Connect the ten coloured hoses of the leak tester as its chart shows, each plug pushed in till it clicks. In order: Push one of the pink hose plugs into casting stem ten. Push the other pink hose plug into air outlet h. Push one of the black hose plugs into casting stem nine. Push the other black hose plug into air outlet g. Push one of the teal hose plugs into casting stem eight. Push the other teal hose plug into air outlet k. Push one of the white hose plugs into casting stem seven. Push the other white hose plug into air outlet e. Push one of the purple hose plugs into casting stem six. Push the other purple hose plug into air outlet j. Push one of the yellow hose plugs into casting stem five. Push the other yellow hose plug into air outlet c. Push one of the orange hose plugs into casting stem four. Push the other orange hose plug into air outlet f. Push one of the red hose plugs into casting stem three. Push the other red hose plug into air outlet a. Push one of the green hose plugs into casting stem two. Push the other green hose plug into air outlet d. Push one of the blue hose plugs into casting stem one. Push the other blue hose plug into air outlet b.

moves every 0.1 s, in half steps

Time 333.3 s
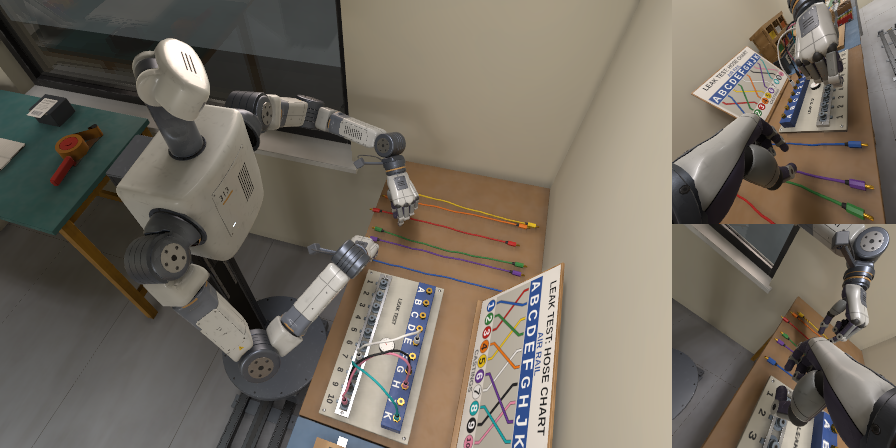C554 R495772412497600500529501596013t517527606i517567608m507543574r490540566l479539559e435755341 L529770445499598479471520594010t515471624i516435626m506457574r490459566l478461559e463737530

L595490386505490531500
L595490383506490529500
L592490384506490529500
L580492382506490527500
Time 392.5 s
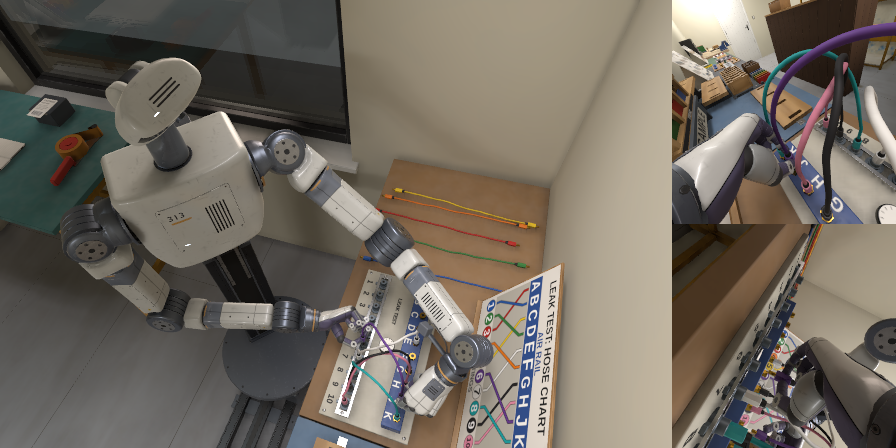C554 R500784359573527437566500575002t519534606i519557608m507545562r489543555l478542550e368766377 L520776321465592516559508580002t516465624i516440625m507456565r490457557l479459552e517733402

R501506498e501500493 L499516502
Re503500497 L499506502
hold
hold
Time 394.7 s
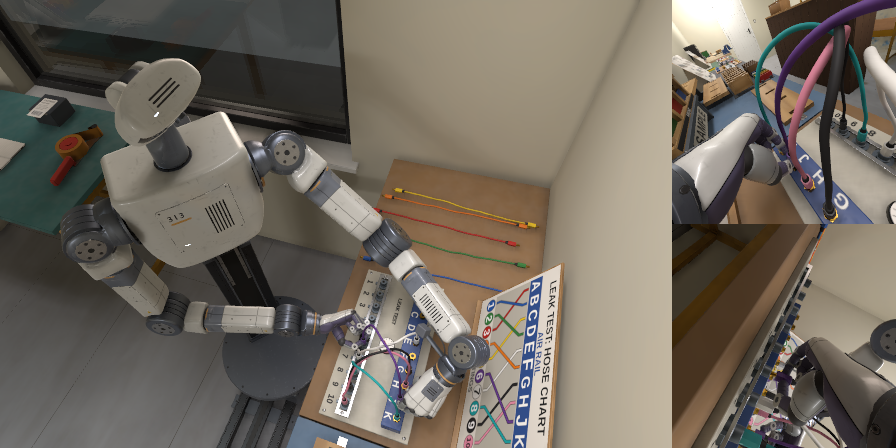C554 R500789359573526437566499575001t518535605i519557607m507545562r489543555l478542550e368766375 L521781321467594512559511580000t515463624i516441625m507456565r490458558l479459553e516735403

L500500500t500501500i500499500
Rt505525483 L499500502t501500500i500500499
L497498500t500499500i500501500
L497498500t500499500i500501500
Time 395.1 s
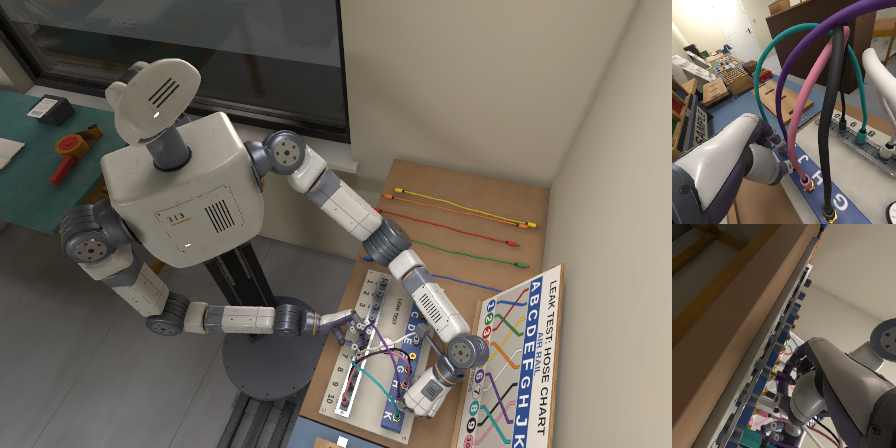C554 R500789359573526437566499575001t518535606i519557607m507545562r489543555l478542550e368766375 L520780321467594512559511580001t515463624i516440625m507456565r490458558l479459553e516735404

L497500500
hold
Lt500503500m500500502r500500502l500501502
Lm500499504r500502503l500501504
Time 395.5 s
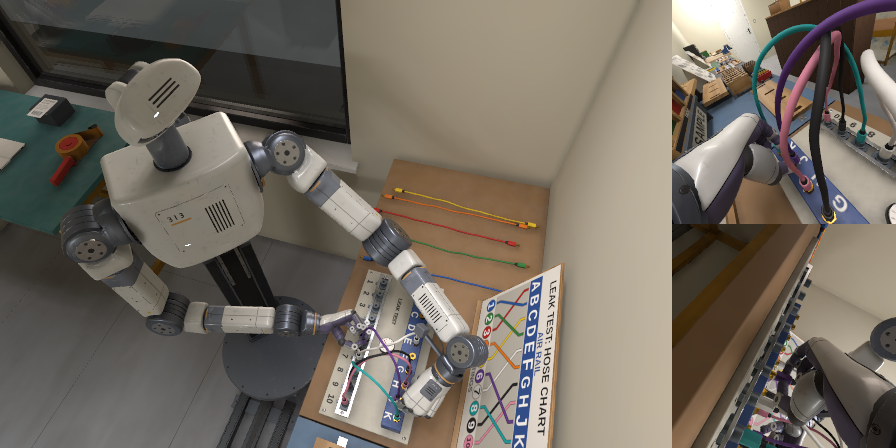C554 R500789359573526437566499575001t518535606i519557607m507545562r489543555l478542550e368766375 L520781321467594512559511580001t515464624i516441625m507456566r490458559l479460554e515736404

Lt500503501i500499501m499500504r500503504
Lr500502504l500500503
Lt500501500m499500502r500500502
Lm500500502r500500502l500500502
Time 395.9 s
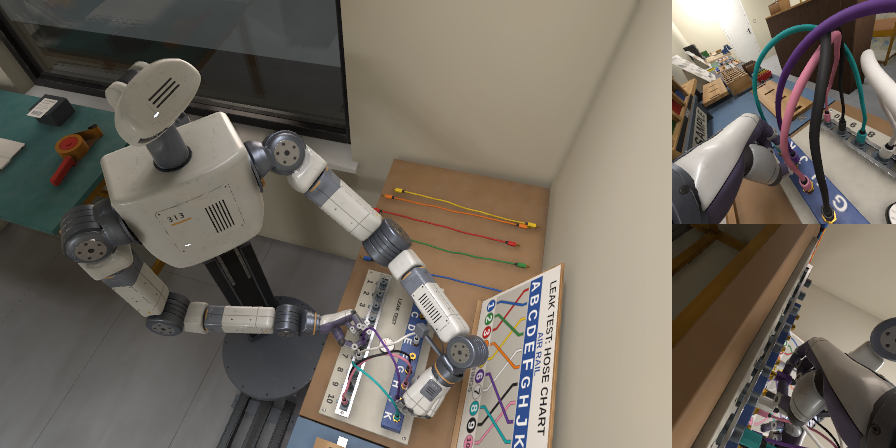C554 R500789359573526437566499575001t518535606i519557607m507545562r489543555l478542550e368766375 L520781321467594512559511580004t515466624i516439626m506456570r490461563l478460557e516736404

Lm500500502r500500502
Lt500505500i499496500m500500502r500500502
Lm500500502l501500501
Lm500500502r500499501l501501501
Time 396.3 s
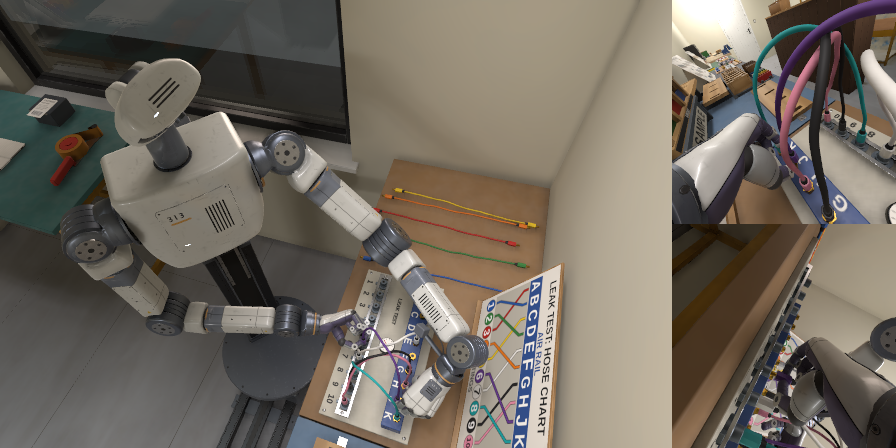C554 R500789359573526437566499575001t518535606i519557607m507545562r489543555l478542550e368766375 L520781321467594512559511580009t515471624i515436626m506456572r490461565l479460559e516736404

hold
L499502502m500501501
L495504503503502503500m500501501
L490506505506502502500
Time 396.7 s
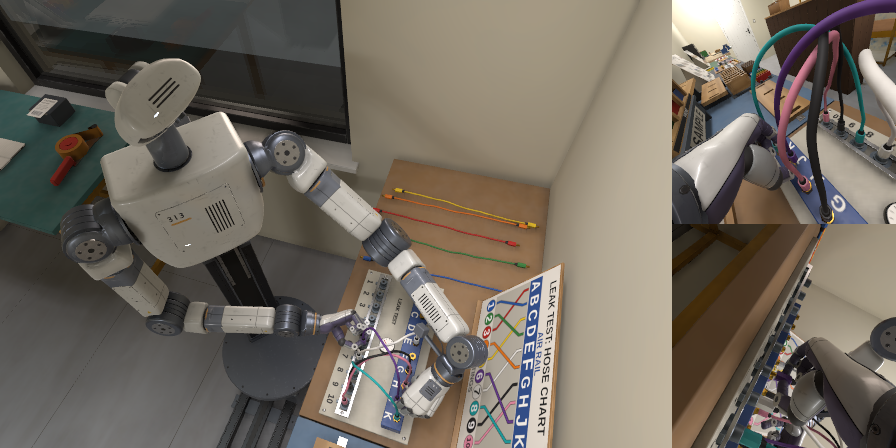C554 R500789359573526437566499575001t518535606i519557607m507545562r489543555l478542550e368766375 L519781321466593513560511580010t515471624i515436626m506456574r490460566l479461559e515736404

L490506502506500502500
L490506502506500502500
hold
hold
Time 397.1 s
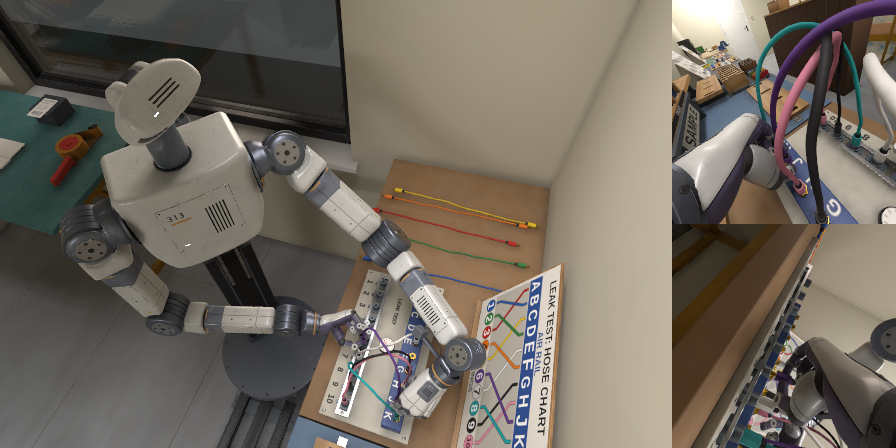C554 R500789359573526437566499575001t518535606i519557607m507545562r489543555l478542550e368766375 L518782322465592516559509580010t515471624i515436626m506457574r490460566l479461559e515736403

hold
hold
hold
L500504497t500497500i500505500
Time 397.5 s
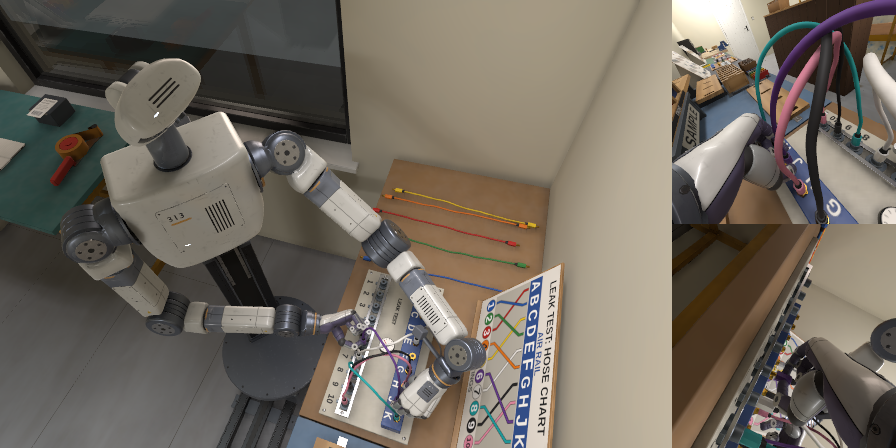C554 R500789359573526437566499575001t518535606i519557607m507545562r489543555l478542550e368766375 L518782322465592516559509580010t515471624i515436626m506457574r490460566l479461559e515736403

L500506494t500495500i500506500
Li501506500
Lt500496500i501507500
Lt501498500i501505499
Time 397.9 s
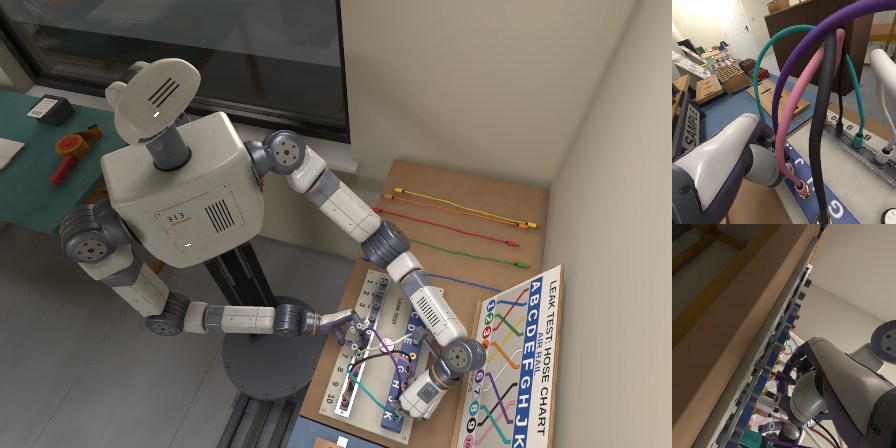C554 R500789359573526437566499575001t518535606i519557607m507545562r489543555l478542550e368766375 L517782321465592515559509580003t515468625i516442627m506457574r490460566l479461559e515736402

Lt501490497i502512496m500500498r500500498l500500499
Lt502483495i503518493m500500497r500500497l500500497
Lt502480493i503519492m500500497
Lt502481494m500500497r500500497l501500497
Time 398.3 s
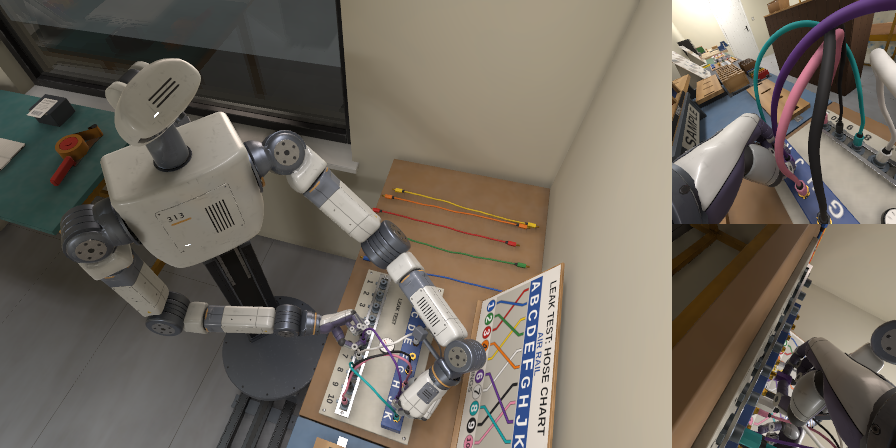C554 R500789359573526437566499575001t518535606i519557607m507545562r489543555l478542550e368766375 L518782321465592515559509580001t515467624i516444626m506457571r491460563l479461557e515736402

Lm500500497r500500497l501499497
Lm500500497
Lm500500497r500500497l500500498
Lm500500497l500500498
Lm500500497r499499497l500500498
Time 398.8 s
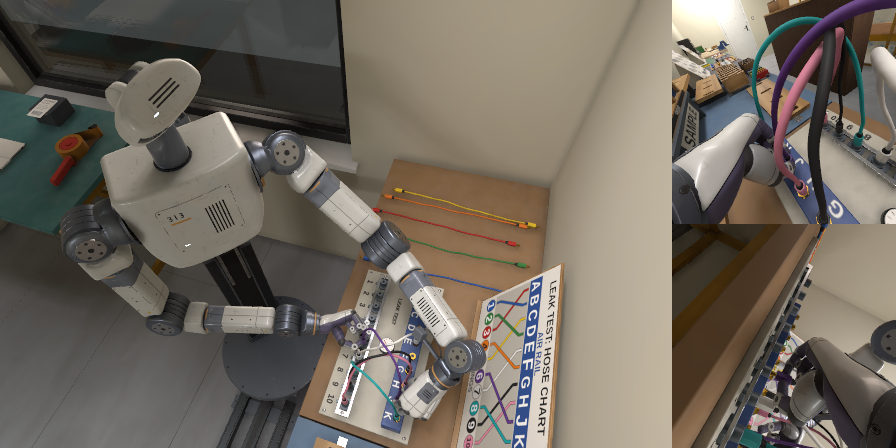C554 R500789359573526437566499575001t518535606i519557607m507545562r489543555l478542550e368766375 L517782321465592516559509580002t515467624i516444626m506456567r491460559l479460554e515736402

hold
Lm500500497l500499499
hold
L501492498m500499498r500499499l500499499
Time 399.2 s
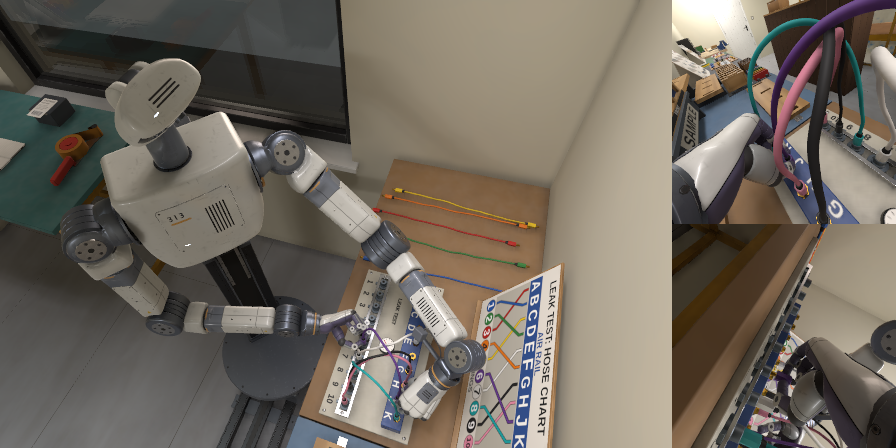C554 R500789359573526437566499575001t518535606i519557607m507545562r489543555l478542550e368766375 L517782321465592516559509580002t515467624i516444626m506456563r490459557l479459552e515736402

L501480498
L503474500500500497500
L506480500504500493500r500499499l500499499
L508490497506500490500
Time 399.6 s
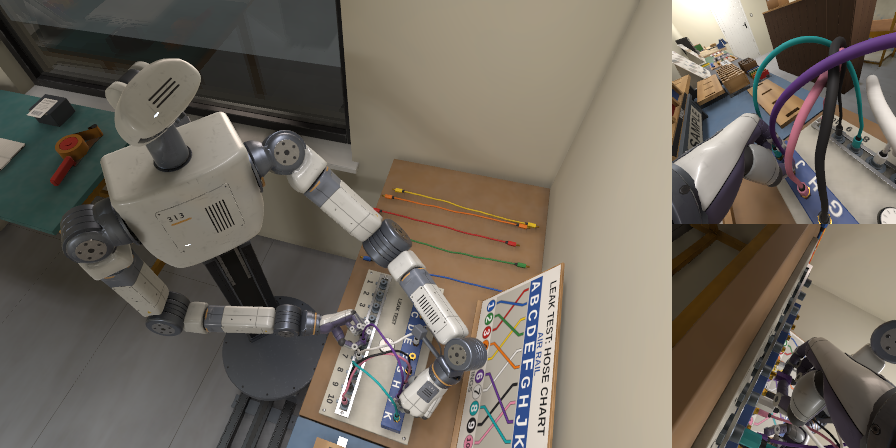C554 R500789359573526437566499575001t518535606i519557607m507545562r489543555l478542550e368766375 L518778321468593517560506580002t515467624i516444626m506455563r490458556l478458551e516735403

L508496497506500490500
L508498497505500491500
L506500500504500493500
L504500498
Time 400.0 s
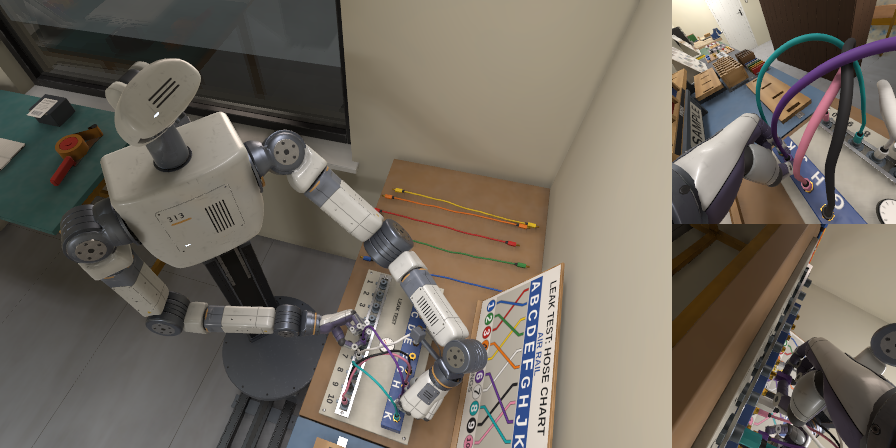C554 R500789359573526437566499575001t518535606i519557607m507545562r489543555l478542550e368766375 L519778321473594520560500580002t515467624i516444626m506455563r490458556l478458551e516733402

L501500498500500497500
hold
hold
L502502501
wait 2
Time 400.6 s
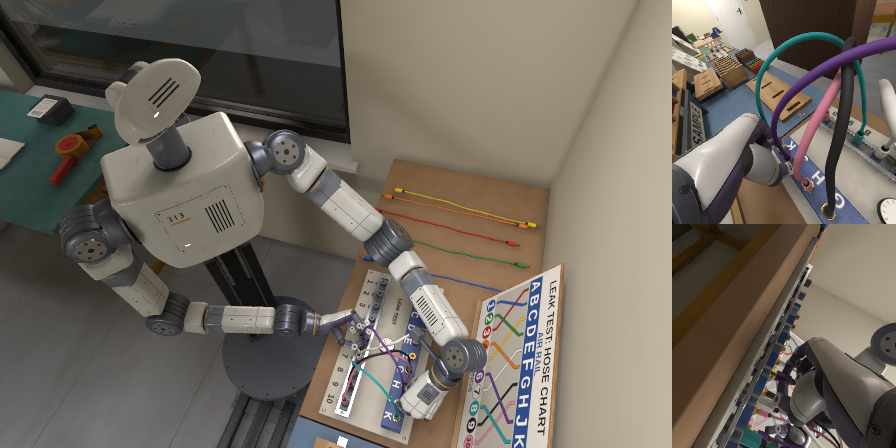C554 R500789359573526437566499575001t518535606i519557607m507545562r489543555l478542550e368766375 L520778320474594520560500580002t515467624i516444626m506455563r490458556l478458551e516733402

hold
L502500501
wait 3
L500504500501500498500t503478492i504522491r500499500
L498506499503500497500t503472489i505528487
L498508499t504471488i506528486
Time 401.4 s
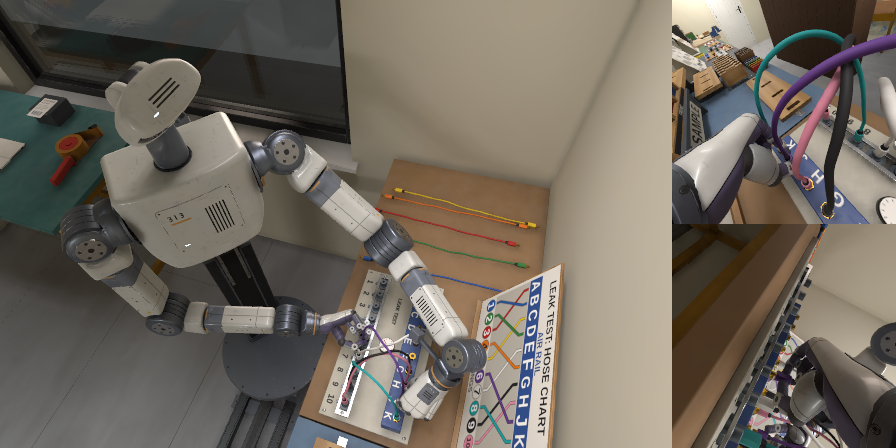C554 R500789359573526437566499575001t518535606i519557607m507545562r489543555l478542550e368766375 L520779321475594521560498580002t514467624i516444626m506455563r490457556l478458551e516733402

L500506500i505529486
L500508500
L500508500
L500508500i505529485
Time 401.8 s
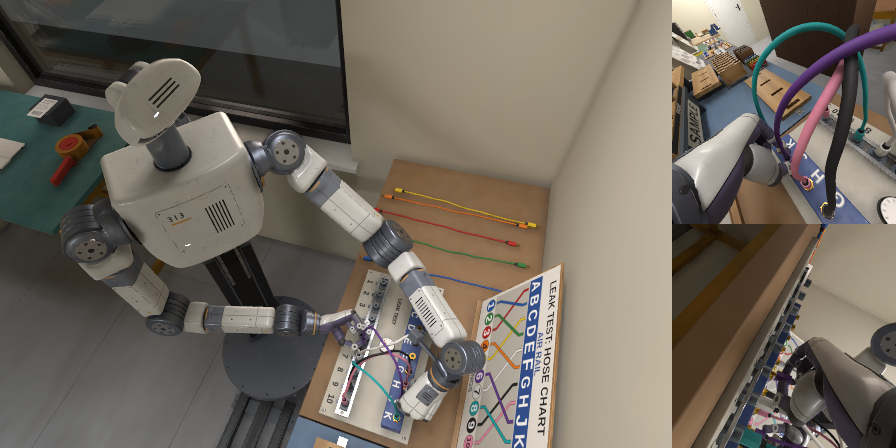C554 R500789359573526437566499575001t518535606i519557607m507545562r489543555l478542550e368766375 L519780320475594521560498580001t514466624i517444626m506455563r490457556l478458551e516734401

L502508501
L502508501
hold
hold
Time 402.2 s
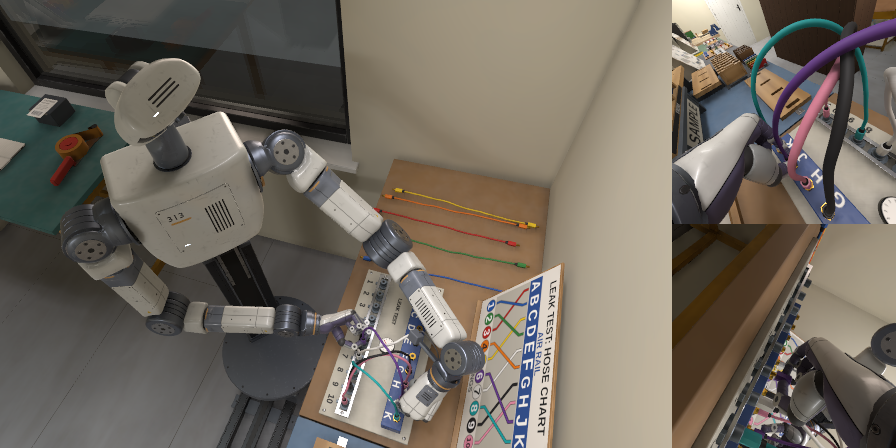C554 R500789359573526437566499575001t518535606i519557607m507545562r489543555l478542550e368766375 L520780320475595521560498580001t513466624i517444626m506455563r490457556l478458551e516734401

L502508501t507467485i506532482
Lt508462480i507537477
Lt508461479i508538476
L502508501
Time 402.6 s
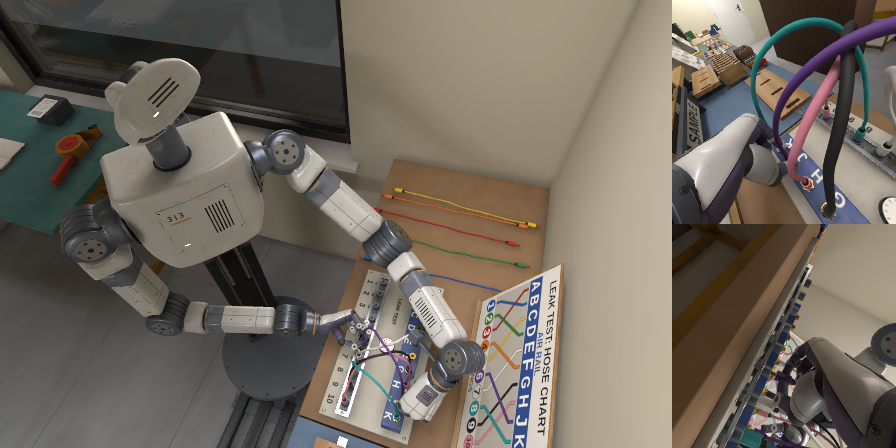C554 R500789359573526437566499575001t518535606i519557607m507545562r489543555l478542550e368766375 L520781320475595521560498580001t514466624i516444626m506455563r490457556l478458551e516734401

hold
hold
R498510496503500500500 L500514503
R498518493 L502520504
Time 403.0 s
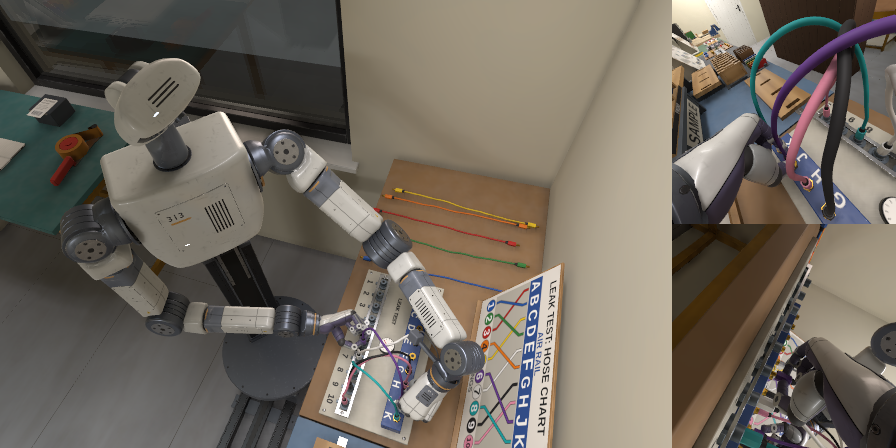C554 R500789359573526437566498575001t518535605i519557607m507545562r489543555l478542550e368766374 L519781321475595521560498580001t514466624i516444626m506455563r490457556l478458551e516734401

R497524492504500501500 L503526503
R495526490 L505528504
R496528489 L505532504
R495532488 L506536505
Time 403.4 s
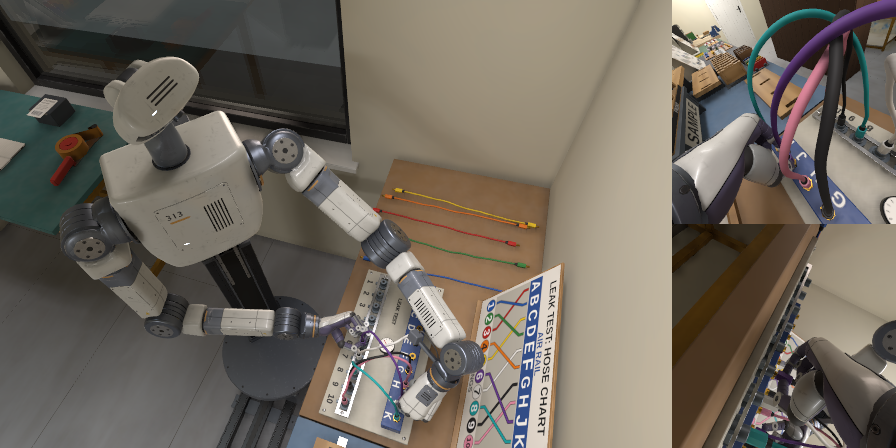C554 R499790358574526437566496575000t518536605i518557607m507545562r489543555l478542550e368766373 L520783321475595520560499580001t514465624i516444626m506455563r490457556l478458551e515734401

R495534488 L505536504t506462480
R495536485t503524484 L505532504
R496538483 L506532505
R496536483 L509534505
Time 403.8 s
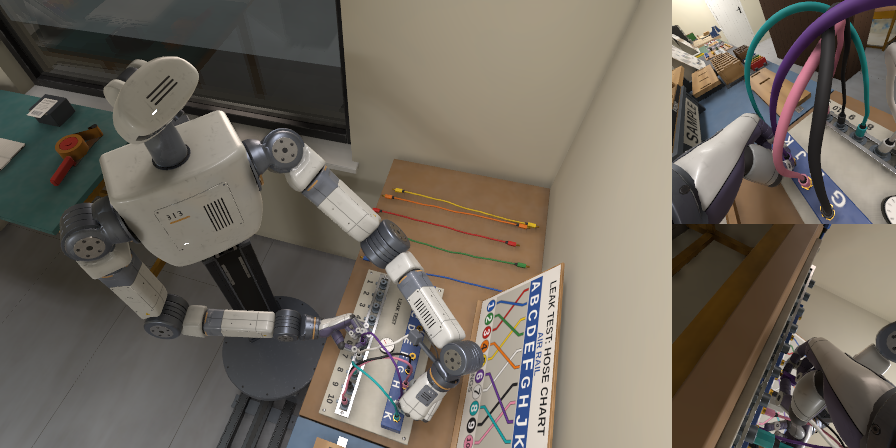C554 R499793358574526438566496575000t516539603i518560609m507545562r489543555l478542550e368766372 L520783321475595519560500580000t514464623i516443626m506455563r490457556l478458551e515734401

R495526485t505521486i507473479
R491524489 L507530501
R492524493 L504528501
R495524496 L503526500
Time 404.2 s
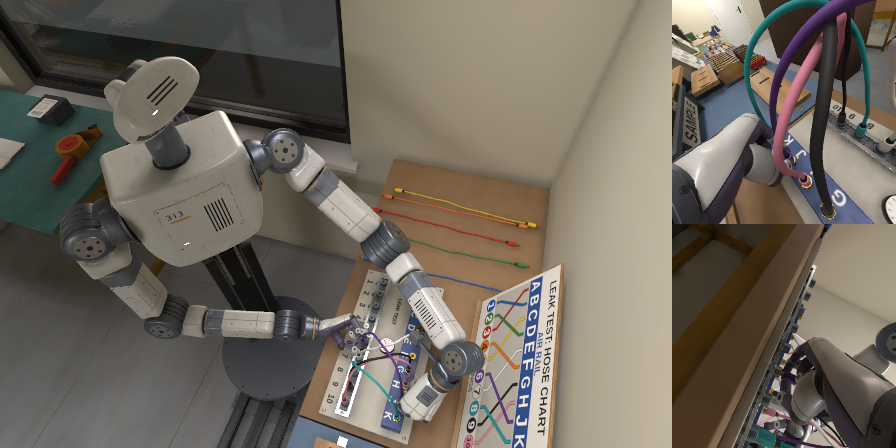C554 R499793358573526437566496575000t516539603i518560609m507545562r489543555l478542550e368766372 L520784321475595520560499580000t515464623i516443626m506455563r490457556l478458551e515734400

R498524496499500504500 L502522501
R501522493 L502518501
R501512496 L502516501
R502502501 L502512501
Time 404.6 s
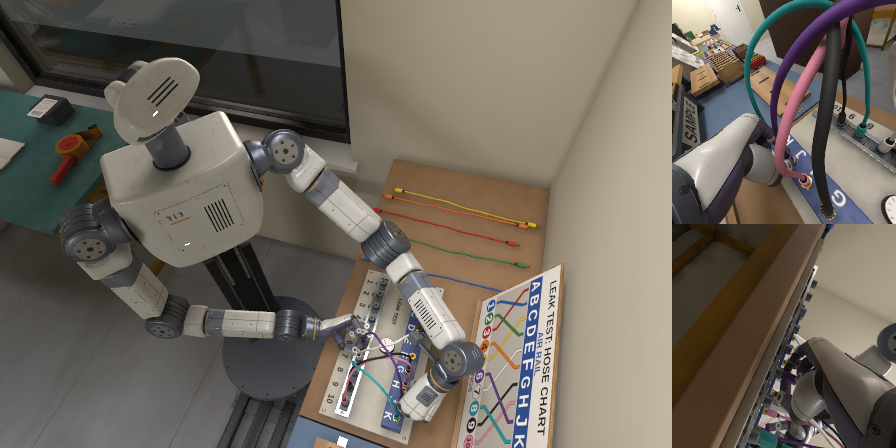C554 R499793358573527437566496575000t516539603i518560609m507545562r489543555l478542550e369766372 L520784321475595520560499580000t515464623i516443626m506455563r490457556l478458551e515734401

R502498501
L502512501
R500500500t504520487i506474481
Rt503516490i505477484
Rt504518489i506475483
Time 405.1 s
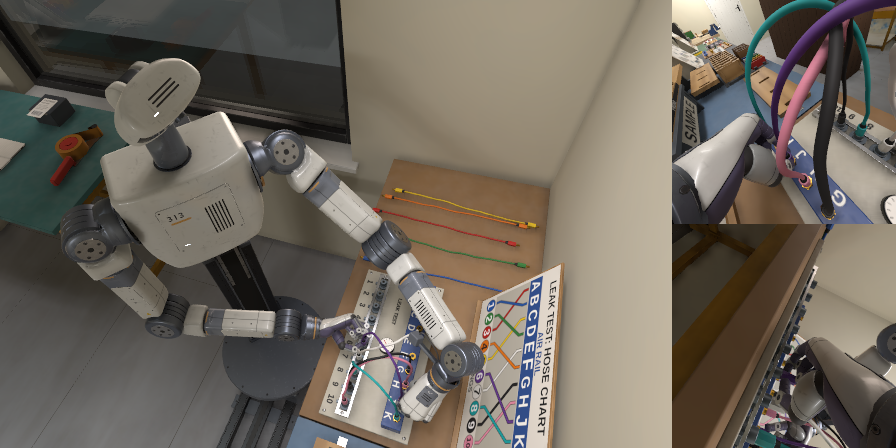C554 R499793358573527437566497575000t517538604i518560609m507545562r489543555l478542550e368766373 L520784321475595521560499580000t515464623i516443626m506455563r490457556l478458551e515734401

Rt502510495i503486493 L502510501t503480493i504522491
Rt500501500i499500500 L502504501t500501500i500501500
Rt499498500i498502500 L502502501t500502500i500498500
Rt499496501i495504499 Lt500504500i500496500
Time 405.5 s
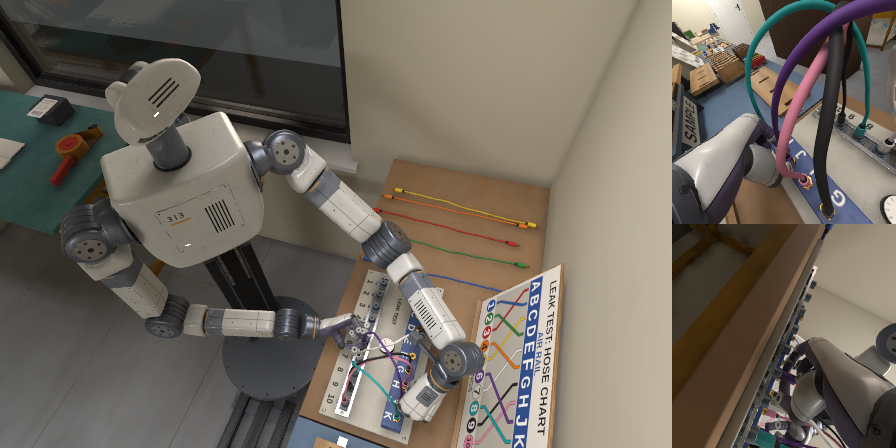C554 R499793358573527437566497575003t516537604i518562610m507545562r489543555l478542550e368766373 L520784321475595521560498580004t514467624i516440627m506455563r490457556l478458551e515734401

Rt500491501i498507498m500499503r500499502l500499501 Lt501507500i500492499m500500502r500501502l500501501
Rt501490502i499506498m500498507r500498506l500499503 Lm500503504r500503503l501503503
R495498506t501493501m500499508r500499504l501498506 L509494492t500502500i499494498m500501507r500502506l500501504
R487496512i500500499m500499507r501498504l501499504 L524482479m500500504r500501504l500501503
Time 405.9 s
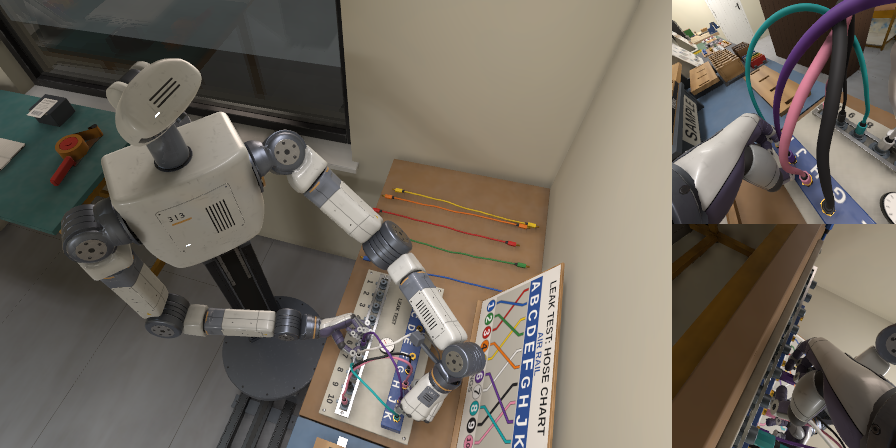C554 R499793359573527437566497575014t517527606i517569608m507544569r490541560l478540555e368766373 L521783320475594521560498580011t515472624i516434625m506457568r490460560l478460554e515734401

R474492520i500499500m499500505r500499505 L535470475499490502500i499498499m500500503l501501506
R466488526r500499505l500500502 L537466485497476503500i499499500m500500502r500500502
R461484527505502504500i500499500m500500502r500501503 L536468505495460503500i500502501m500500502
R459478522511504509500r500500502 L532468518495452503500i500503501m500500502r500500502
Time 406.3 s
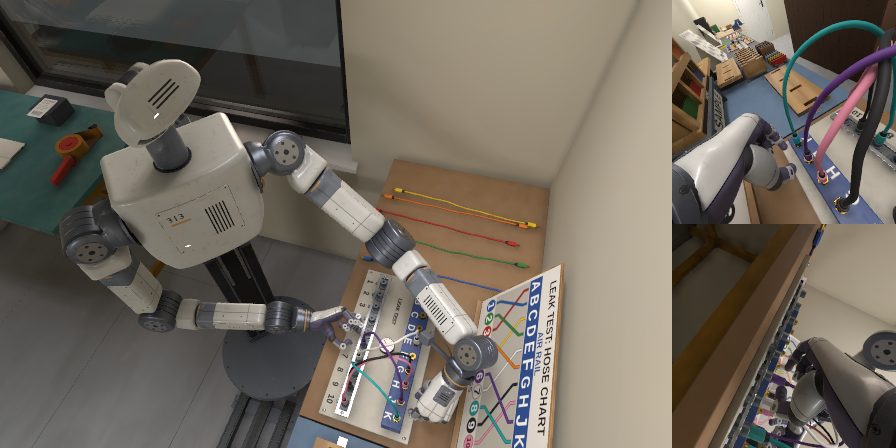C554 R492790363572530437566497575014t518527606i517567608m506543573r490540565l478539557e362767378 L528777318470594514544501590011t515471624i515433625m507457571r490460563l479461559e517732401

R462476509517506515500t500500501m500500501l501500502 L529470531495448503500m500500502r500500502
R469474496521506519500 L529472539493446505500m500500502r500500502
R474476485525506520500 L535474563493448505500m500500502r500500502
R476476482525508520500l500500501 L543478596496454505500
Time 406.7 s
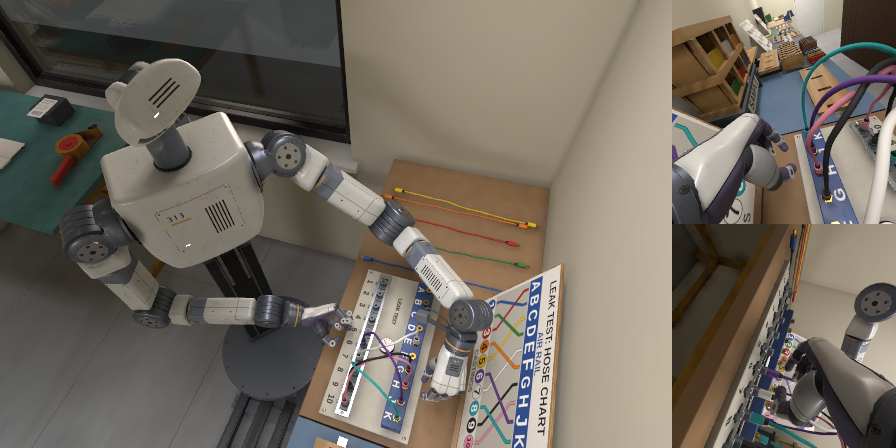C554 R486786362565547440570494572014t518527607i517567608m506543574r490540566l479539559e357767380 L534771327465594499510505599010t515471624i515435625m507457573r490460565l479461559e520738420

R475476483525508520500 L548482625496464505500m500499502
R475474486524508521500 L547488640497474503500
R475476483524508521500 L544494643497482503500
R476476482525508520500 L543498642500486503500
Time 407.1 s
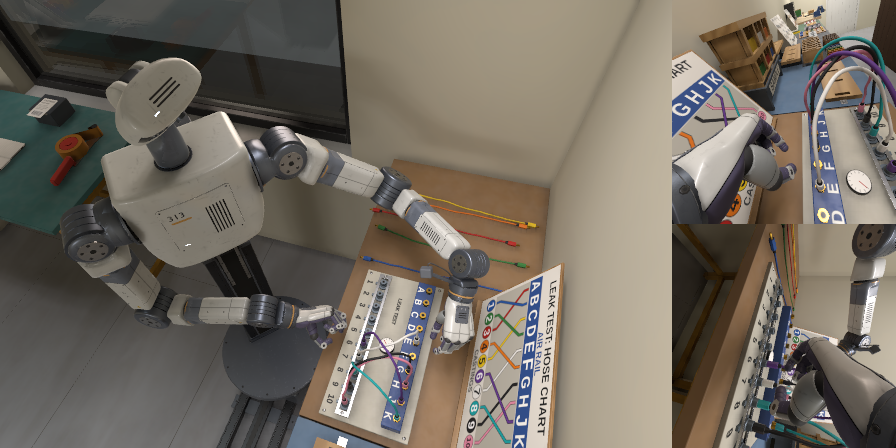C554 R480782360554565447574493567014t518527607i517567608m506543574r490540566l478539559e359767380 L543769354465593490492508599010t515471624i515435625m507456574r490460566l479461559e520737449

R476480482525508520500e513498479 L543498639500490503500
R475480483525508520500e513496461 L541498640499490502500
R475482483524508521500e512494447 L537498642497494497500
R475482483524508521500e510492440 L528500647495498496500
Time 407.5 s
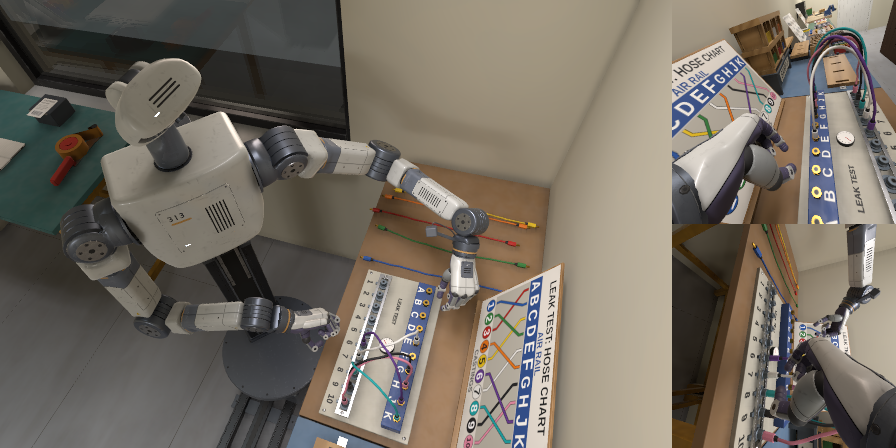C554 R475778357542580456578492561014t518527607i517567608m506543574r490540566l478539559e361766374 L551768381466593486486510599010t515471624i515435625m507456574r490460566l479461559e515732471

R476484482524506521500e510490437 L506500633491510489500
R476486479525506520500e512488436 L477504613486524482500
R476486479527508521500e509486436 L452506575481536476500
R475488480527508521500e507482434 L437508535481540473500
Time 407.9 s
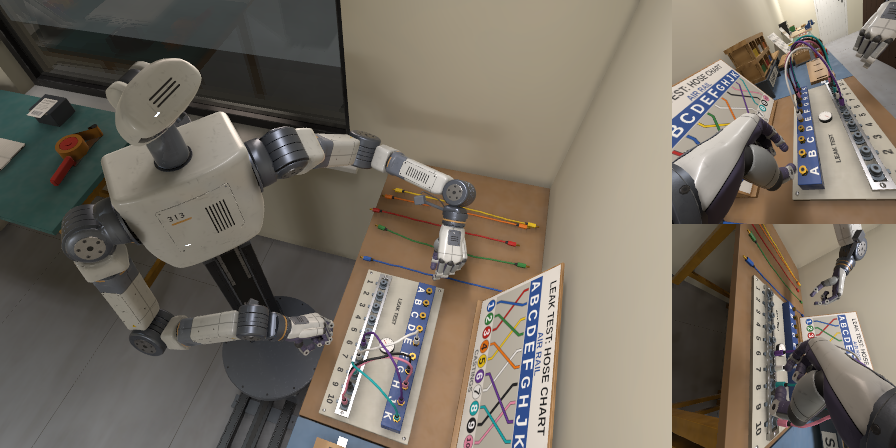C554 R469776353528591469582493556014t518527607i517567608m506543574r490540566l478539559e363764361 L546768401476595481504520598010t515471624i515435625m507456574r490460566l479461559e502733485

R476488482525508520500e506478436 L426510502481544473500
R477490480524506521500e503476436 L422510482483544474500
R477490480523506520500e503474439 L422508474481544476500
R479492481523506520500e499474441 L422508474481544476500
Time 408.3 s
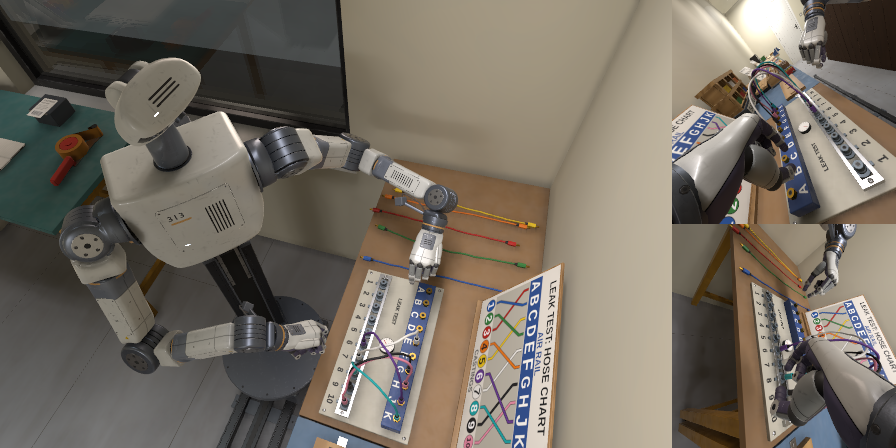C554 R464774350515598483585496552014t518527607i517567608m506543574r490540566l478539559e363760349 L532770397488596475536528589010t515471624i515435625m507456574r490460566l479461559e494737487

R479492484522506517500e496474444 L423508475483544474500
R481492486519506514500e497472446 L426508475484542475500
R482494487517506515500e497478458 L435506477484538478500
R485494487515506513500e500484473 L441504480485534481500
